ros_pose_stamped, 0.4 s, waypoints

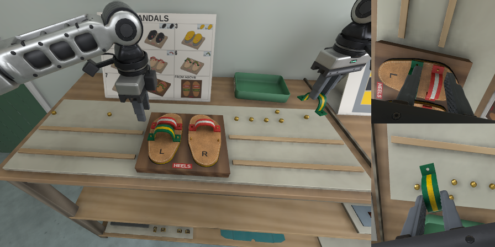R 538 -352 137, 0 0 -100, -33 95 -1, 23. L 455 134 121, 1 0 -100, 100 -1 1, 36. Base. Head 3 46. Camera 120 4 426, 69 4 -72, 5 -100 0
right_pose: {position: {x: 0.5383, y: -0.3519, z: 0.1370}, orientation: {x: -0.165, y: 0.986, z: -0.003, w: 0.002}}
right_gripper: {position: 0.0228}
left_pose: {position: {x: 0.4554, y: 0.1342, z: 0.1212}, orientation: {x: 0.712, y: 0.702, z: 0.002, w: 0.003}}
left_gripper: {position: 0.0358}
base: {forward: 0.0000, left: 0.0000, turn_left: 0.000}
head: {pan: 0.053, tilt: 0.802}

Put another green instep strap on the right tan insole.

right_pose: {position: {x: 0.4960, y: -0.2361, z: 0.1365}, orientation: {x: -0.375, y: 0.927, z: 0.002, w: 0.001}}
right_gripper: {position: 0.0169}
left_pose: {position: {x: 0.4962, y: 0.2053, z: 0.1136}, orientation: {x: 0.712, y: 0.702, z: 0.002, w: 0.003}}
base: {forward: -0.0002, left: -0.0001, turn_left: 0.000}
head: {pan: 0.051, tilt: 0.801}
